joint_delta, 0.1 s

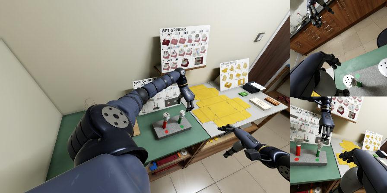R joints 61 21 -74 94 -117 44 -158, 523 110 279, -8 36 -93, 62 75 23, 96, tips 15 -12 123, 21 106 124, 4 106 125, -13 107 122, -28 104 102. L joints 47 44 -26 57 86 -97 -88, 561 395 228, 1 0 -100, -8 100 0, 63, tips 15 -8 124, 24 -86 126, 6 -86 125, -10 -40 66, -21 -39 59. Torso joints 831. Base. Head 61 42. Camera 91 73 770, 36 65 -67, 88 -48 0

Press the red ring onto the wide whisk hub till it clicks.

R500500500501498501502500t500500500 L404578564649549517606499t500500500i500500500m500500500r500500500l500500499 B500500500
